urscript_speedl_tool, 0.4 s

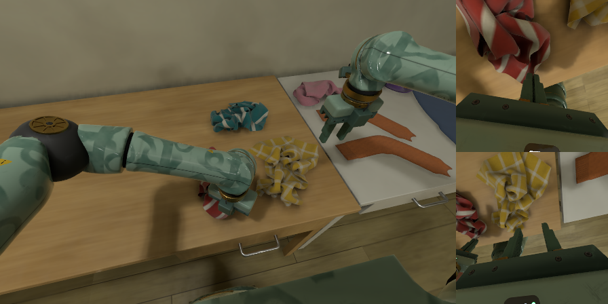R 275 387 355, 0 100 0, 98 0 20, 40. L 7 544 220, -3 100 2, 89 4 -46, 2. Base. Head -12 52. Camera 1398, 0 79 62, 100 0 0

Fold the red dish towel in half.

speedl(in_tool([0.000, 0.000, 0.000, 0.00, 0.00, 0.00]), a=5) # right
rq_move(162) # right
speedl(in_tool([-0.002, -0.004, -0.017, 0.00, 0.00, 0.00]), a=5) # left
rq_move(248) # left
set_base([0.000, 0.000, 0.000])
set_head([0.00, 0.00])
